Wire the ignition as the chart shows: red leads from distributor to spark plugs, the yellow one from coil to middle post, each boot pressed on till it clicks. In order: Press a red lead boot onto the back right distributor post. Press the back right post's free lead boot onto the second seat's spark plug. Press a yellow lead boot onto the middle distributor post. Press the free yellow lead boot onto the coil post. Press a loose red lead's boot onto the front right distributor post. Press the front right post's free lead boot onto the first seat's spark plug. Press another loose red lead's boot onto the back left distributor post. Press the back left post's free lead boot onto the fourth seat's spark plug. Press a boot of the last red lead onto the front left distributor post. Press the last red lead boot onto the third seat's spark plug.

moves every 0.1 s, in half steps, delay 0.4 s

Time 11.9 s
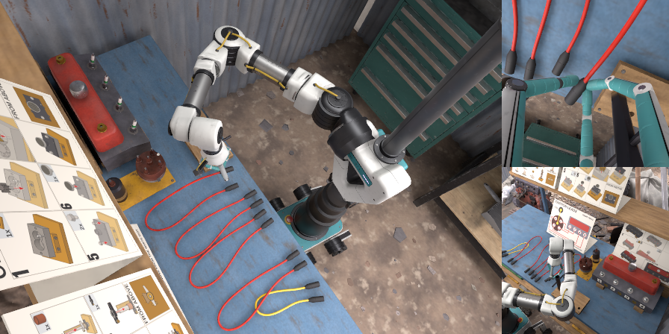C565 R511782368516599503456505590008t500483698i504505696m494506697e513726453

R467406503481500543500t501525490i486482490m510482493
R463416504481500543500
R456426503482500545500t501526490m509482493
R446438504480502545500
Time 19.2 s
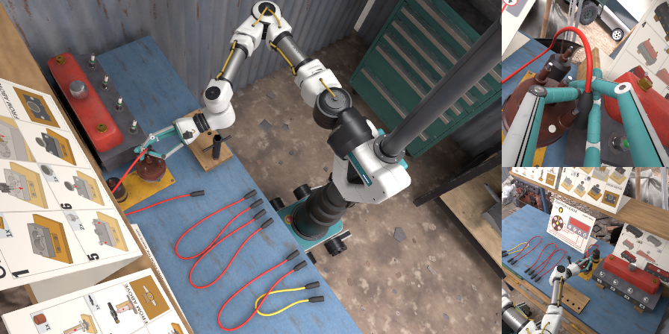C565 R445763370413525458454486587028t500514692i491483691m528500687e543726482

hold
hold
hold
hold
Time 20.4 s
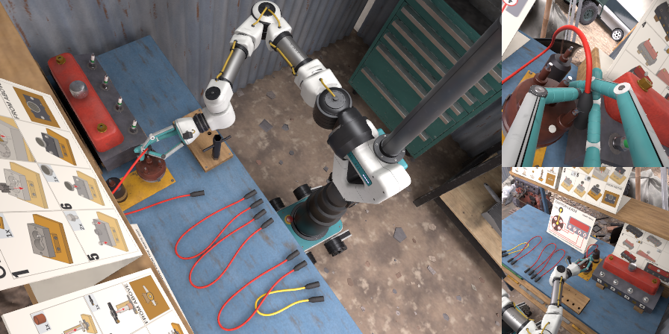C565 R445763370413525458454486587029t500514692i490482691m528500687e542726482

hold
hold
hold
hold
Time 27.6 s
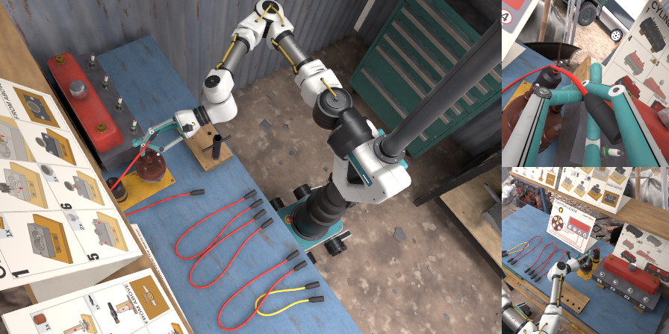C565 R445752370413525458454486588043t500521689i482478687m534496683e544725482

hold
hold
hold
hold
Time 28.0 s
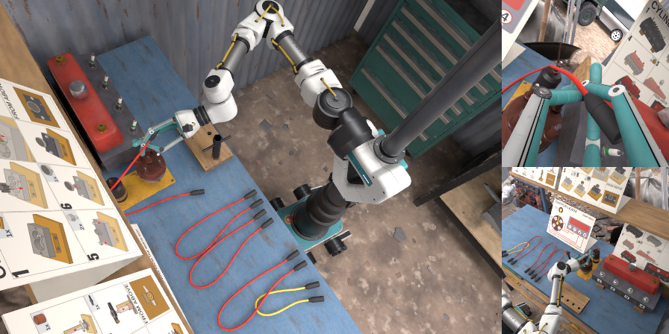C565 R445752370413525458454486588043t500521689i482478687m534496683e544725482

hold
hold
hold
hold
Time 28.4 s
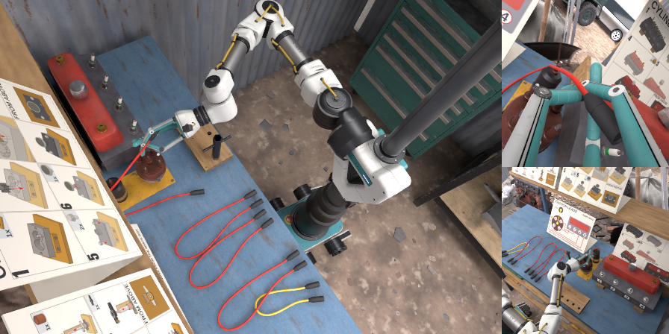C565 R445752370413525458454486588043t500521689i482478687m534496683e544725482

hold
Rt500507496i484503493m498486497
Rt500502500i490506498m493489502
Rt500505498i486504495m496487499
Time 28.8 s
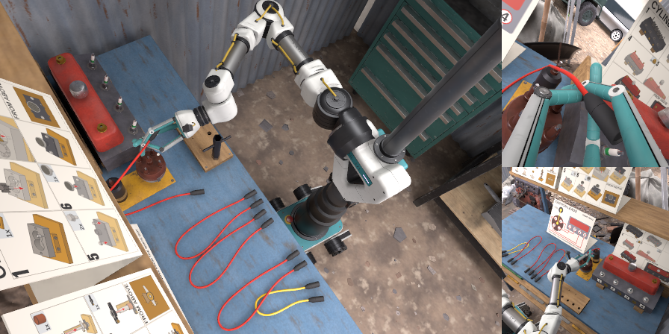C565 R445752370413525458454486588043t500521689i482478687m534496683e544725482

Rt500508495i482502490m500485495
Rt500510494i480500488m503483493
R509496490497502499500t500510494
R516494480495506498500t500507496i483502492m499485497
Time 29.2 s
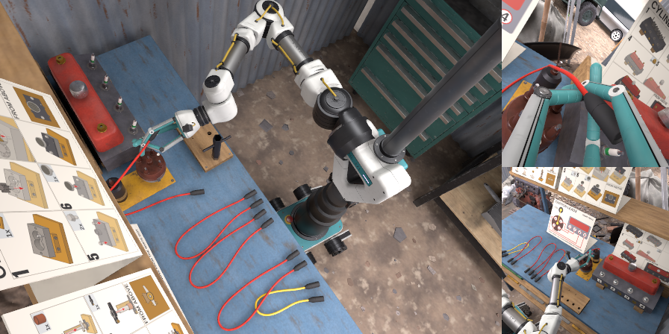C565 R445752370413525458454486588041t500520690i483478688m534496684e544725482

R528490460490512495500t500501500i492507499m491490503
R540488444487516492500t500494504i500512504m483494508
R548490432486520490500t500496503i497510502m486493506e421500443
R553494428488522491500t500499500i492508498m491490502e409496428
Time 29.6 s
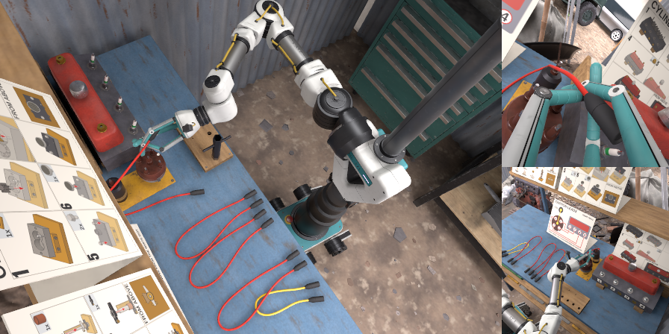C565 R445752370413525458454486588043t500521690i482478687m534495683e544725482

R555500428490524491500t500503498i487505495m495488499
R556508430494524489500t500497501i494509500m488492504
R555516432498524488500t500495503i497511502m486493506
R553524435501524485500m486493505
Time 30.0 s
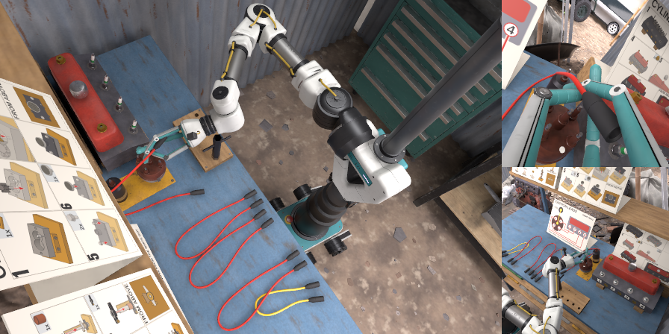C565 R451751363411526463460494592038t500519691i485479690m531497686e535726476

R550532438502524482500t500496502
R547540441503524480500
R543548447504522475500e444508384
R542554451505520473500e455492397
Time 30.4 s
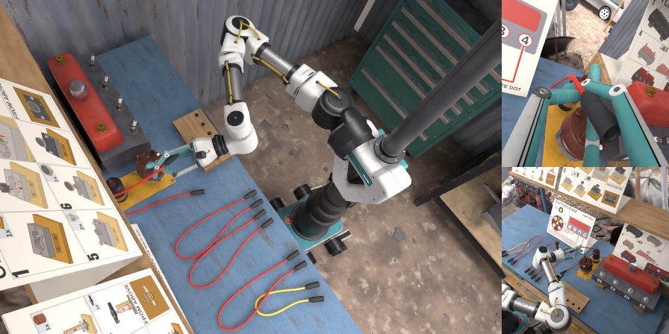C565 R459753352408530474473500596038t500519691i485479690m531497686e517725459

R537558460505518471500e468476414
R532562465504516469500e477466430
R524566472503514467500e486470448
R520568478503510465500e493490467
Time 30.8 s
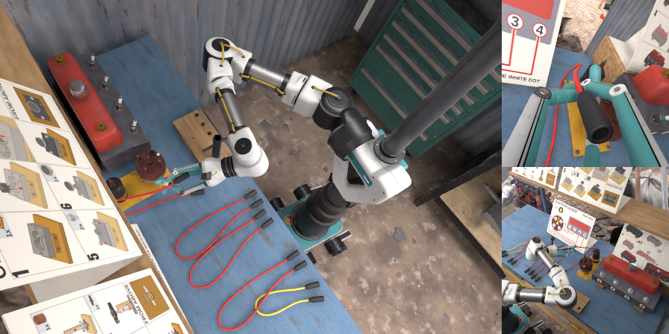C565 R466760343410541486485501599037t500518691i486479690m531497686e505727437

R514572485502508463500e496512489
R511574490500506464500e500526500
R508574493499504462500
R506574494500504464500
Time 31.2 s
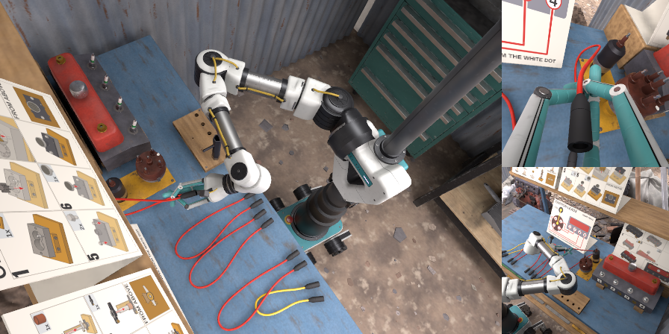C565 R472772337417556496495501600037t500518691i486479690m531497686e500723423

R503562497499502468500
R503548497500502477500
R504526499499500485500
hold
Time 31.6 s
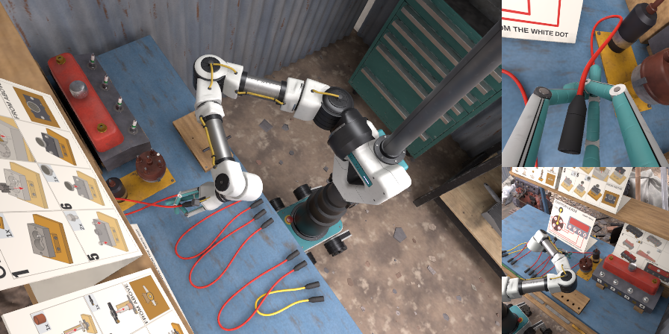C565 R474785335430572499499500600037t500518691i486479690m531497686e499725420

hold
R502498499
R502498499
hold
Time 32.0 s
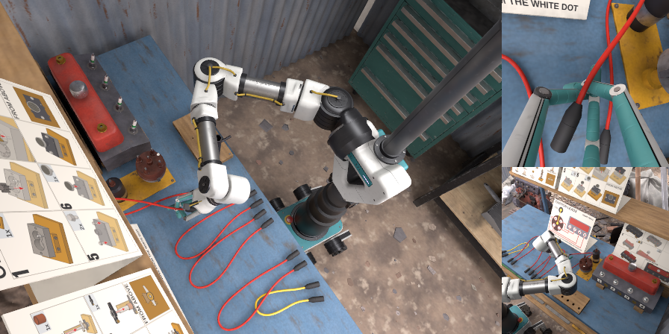C565 R475795335442581500501500600037t500518691i486479690m531497686e499729421

hold
R502504499t500493503i499510502m487497506
R502508499t500479506i513518506m473505510
R502508499t500469507i531528509m456515513
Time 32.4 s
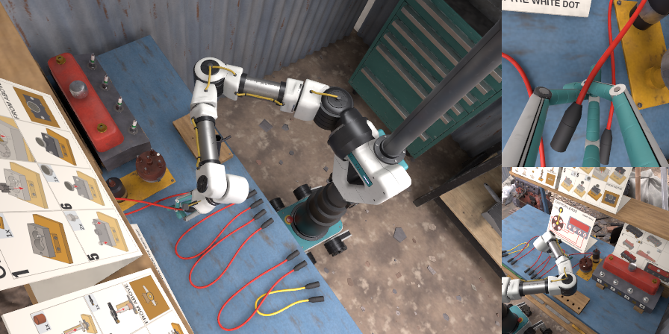C565 R475796335443582500501500600037t500518691i486479690m531497686e499729422

Rt500463507i534531508m454517511
R504500499t500468505i523524505m462512507
Ri509512501m482504502
Rt500495500
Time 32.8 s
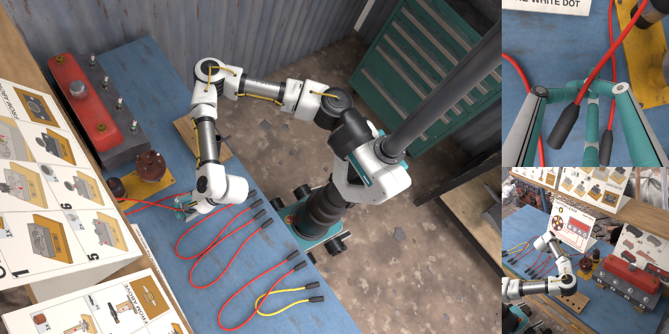C565 R475797335443582500501500600018t500509694i496484693m521500691e500730422

hold
Rm499500500
hold
R504496499501500496500t500501500i498499500m502499500
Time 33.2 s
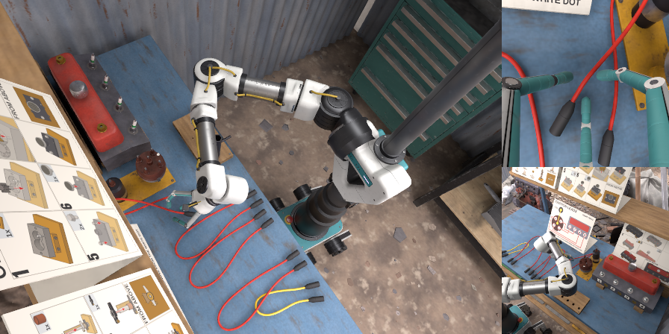C565 R475797335443582500500500600040t500473700i523512700m478514700e500730422

R506492500497500486500t500510498i488493497m512493497
R509490501496498476500t500502500i498499500m502499500
R513488502494498466500t500507499i491495498m509495498
R515486501495496461500t500497501i504502501m496503501
R515486499494498458500i504502501m496502501
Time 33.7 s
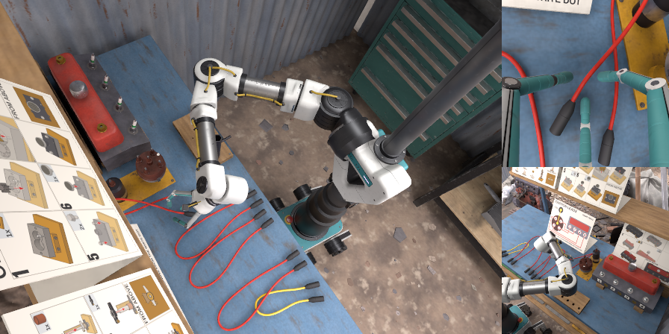C565 R476797335443582500500500600040t500473700i523513700m477513700e500730422

R513486500494498458500
R513486500492498458500
R513486500492496458500
R515486499492496458500
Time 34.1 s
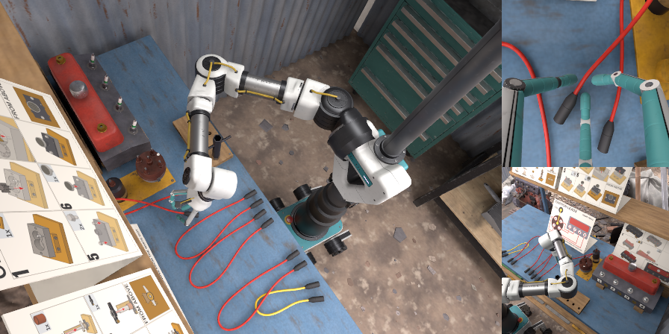C565 R478796335460592497500503600027t500479699i517510698m483510699e500730425

R515492499494496458500
R513502500494498458500
R510512499494498464500
R506522500496498476500
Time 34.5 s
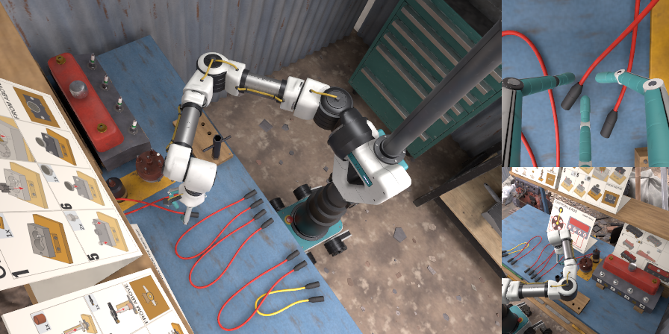C565 R481795335481598493499507600034t500476699i520512699m480511699e501731428

R504522501497498486500
R504514499
hold
hold
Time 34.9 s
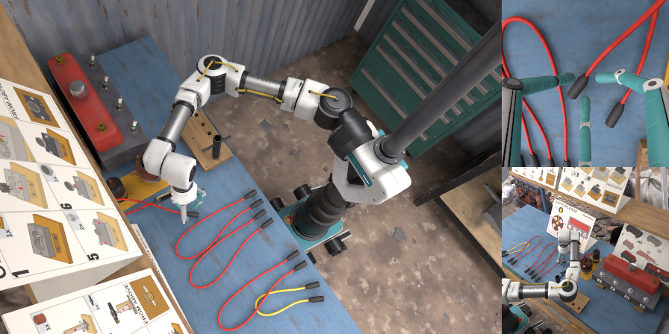C565 R485796335506599489500511599034t500476699i520512699m480511699e502734428

hold
Rt500503500i498499500m502499500
Rt500505500i496498500m504498500
Rt500505500i496498500m504498500
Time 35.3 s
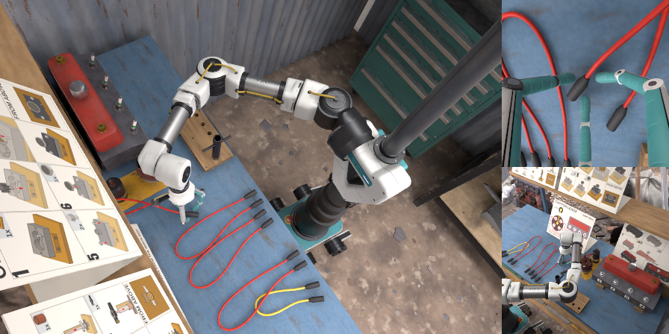C565 R485799335511599489500511599034t500476699i520512699m480511699e502736428

Rt500505500i496498500m504498500
Rt500505500i496498500m504498500
Rt500505500i496498500m500499500
Rt500499500i496497500
Rt500507497i493495497m509494496
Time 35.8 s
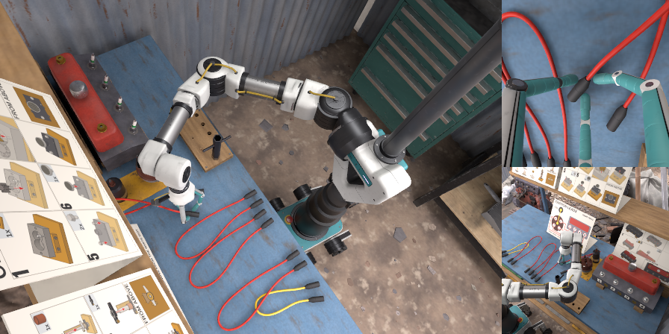C565 R485799335511599489500511599025t500481699i517510699m483510699e502736428

Rt500520492i479487490m526485489
Rt500532487i467480482m537479482
R502494499501500502500t500533485i464478479m536477480
R503476501498500507500
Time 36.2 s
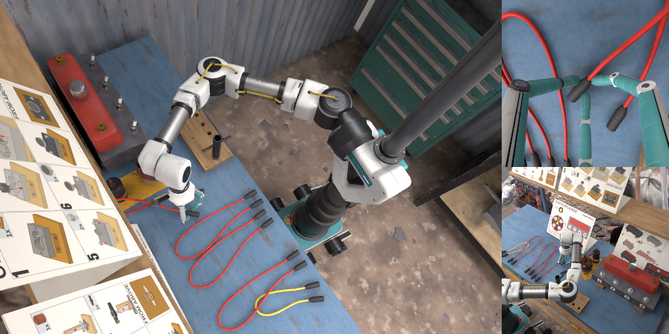C565 R485799335511599489500511599021t500483700i513508700m484509700e502736428

R503450503496498512500t500532486m527476483
R500416506494494519500i469477481
R500392511490492527500e509452533
R496380514489490534500e513446544
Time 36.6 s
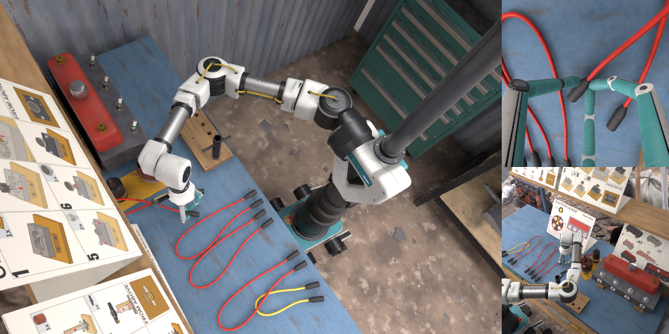C565 R485798335510599489500511599009t500486698i506508697m498509696e502736428

R495380517488490538500
R494386519489488540500
R491394518489488540500
R490400520489488542500
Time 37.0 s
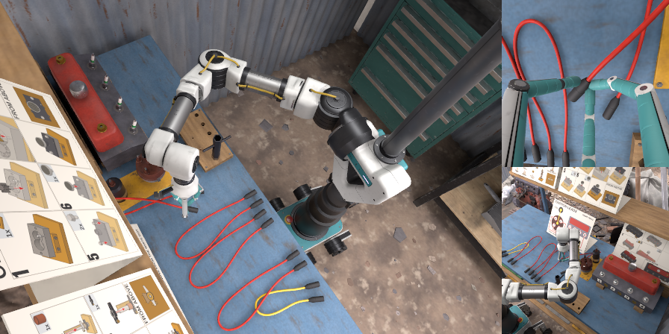C565 R484785336499599485495515599009t500486698i506508697m498509696e502731431

R489404523489490542500
R486410526490490544500
R482416527492490543500
R477426531492490545500
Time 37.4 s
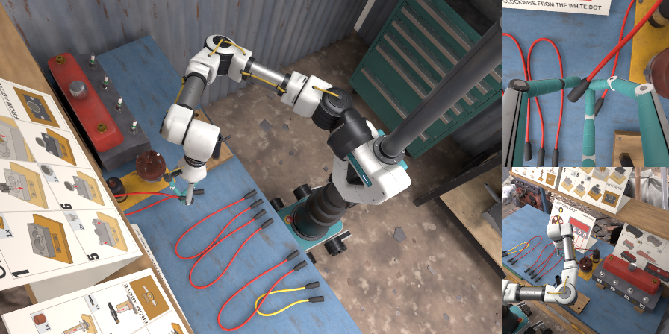C565 R481769338481596478486520597009t500486698i506508697m498509696e505723439

R470436536494492544500
R462450543494492544500
R456462549494492544500
R450476556494494544500
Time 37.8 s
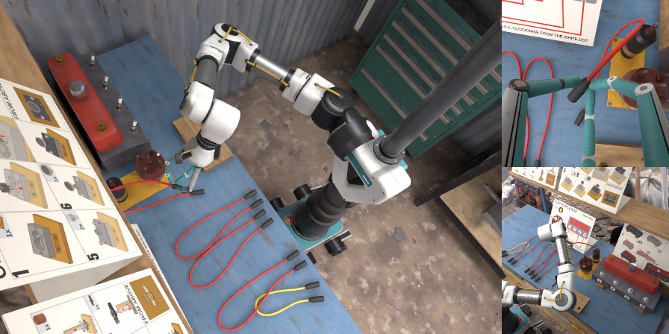C565 R477751342457585470474520594009t500486698i506508697m498509696e509719447

R445486560495494546500
R438496564497494546500
R435506567497496546500
R432524571497496546500
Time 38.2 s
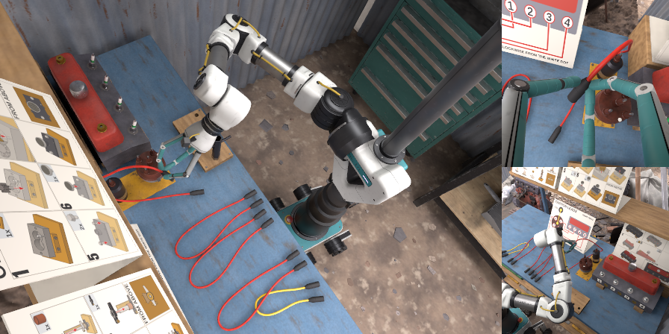C565 R468743349439571465465516592009t500486698i506508697m498509696e516719457

R433540568498496543500
R446544557500496536500
R465538538500498525500
R482522521
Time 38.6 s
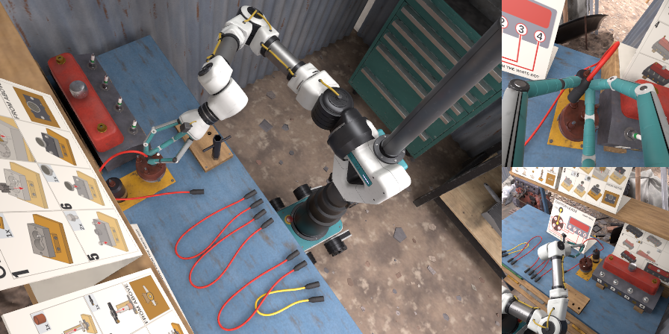C565 R456742360424553461459508591009t500486698i506508697m498509696e528722471

R494510508
hold
hold
hold
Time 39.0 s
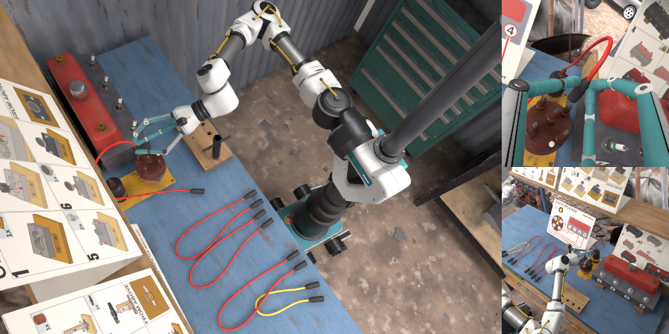C565 R447747368417538460457501590009t500486698i506508697m498509696e540724480

R503504497501500502500
R502510495501498504500
R504516494505498507500
R504518494505498507500
R503516497
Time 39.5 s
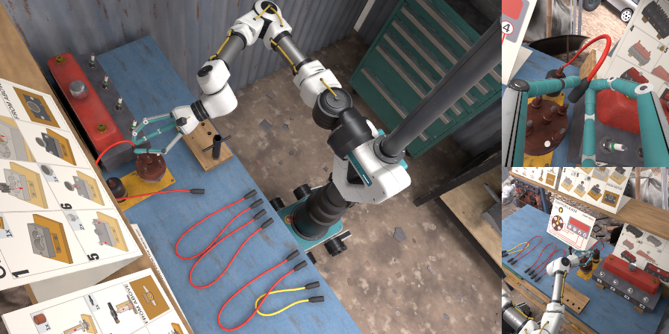C565 R446749370416536460457500590009t500486698i506508697m498509696e541724481

R503512497
R503510497
R504510499
R504512499
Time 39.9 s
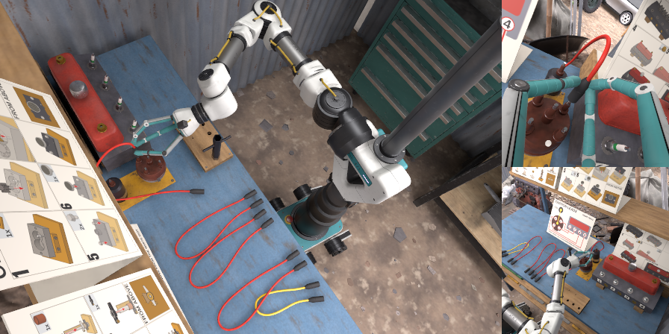C565 R446751369415535459456498590009t500486698i506508697m498509696e541725481

R502512499
hold
hold
R504498499
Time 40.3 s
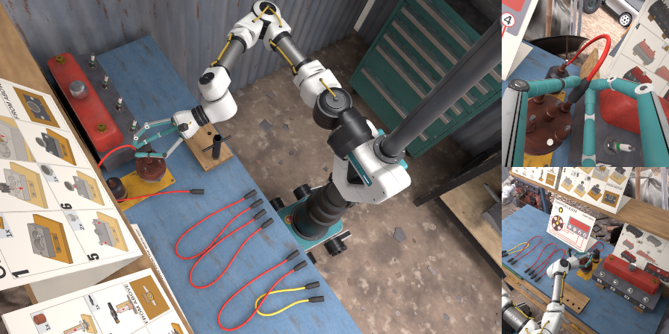C565 R446753369415534459456496590009t500486698i506508697m498509696e541725481

hold
hold
R504502499
R504508499
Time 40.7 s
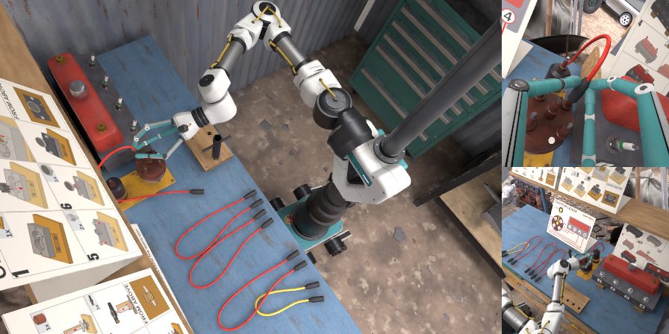C565 R446755369415534459456496590009t500486698i506508697m498509696e541725481

R502516499
R502520499
R502522499i467478480
R502526499
R501526502
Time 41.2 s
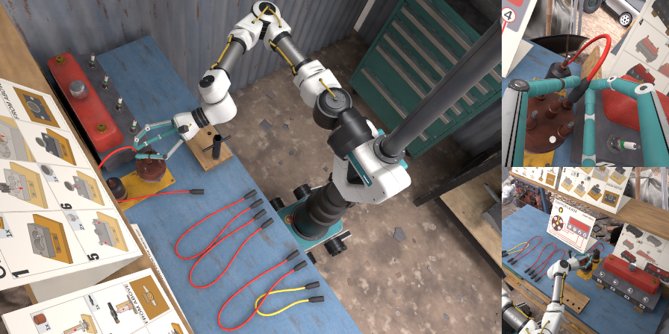C565 R446756369415534459456496590009t500486698i506508697m498510696e541725481

R503532501
R501536502m524476484
R501538502
R501530502i467477480m524476483
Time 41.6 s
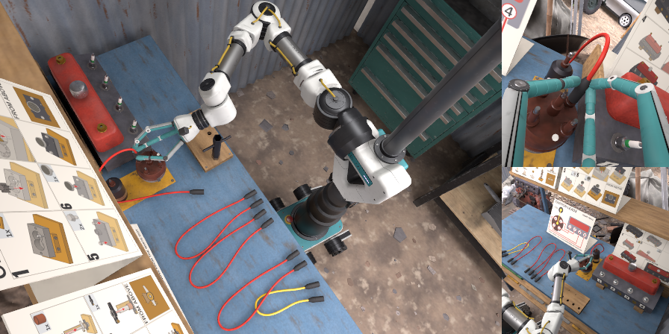C565 R446759369415533459456496590010t500486698i507508697m499509696e541725481

hold
hold
hold
R498516501
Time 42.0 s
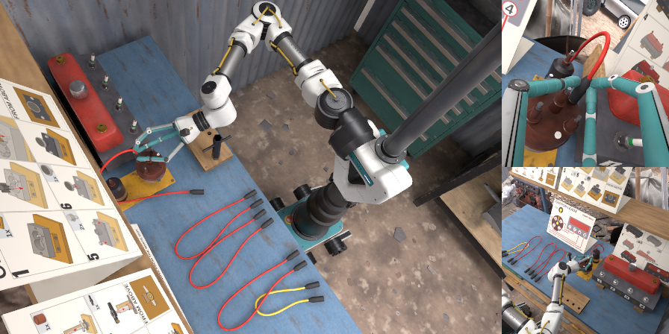C565 R446761369415532459456496590010t500486698i508508698m501510695e541726481

R500506500
R500498500
R500494500
R500490500
R502490499
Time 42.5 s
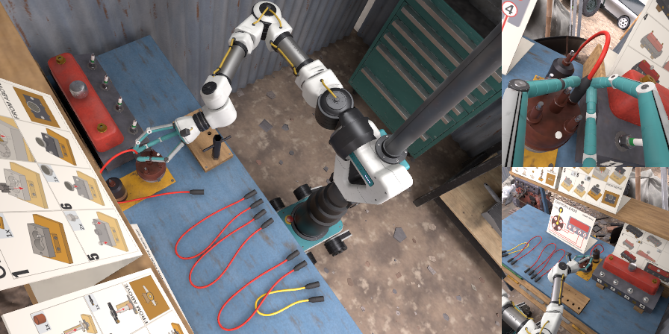C565 R446761369415532459456497590011t500486698i509508698m501510695e541726481

R502490499
Ri468478481m526476482
hold
hold
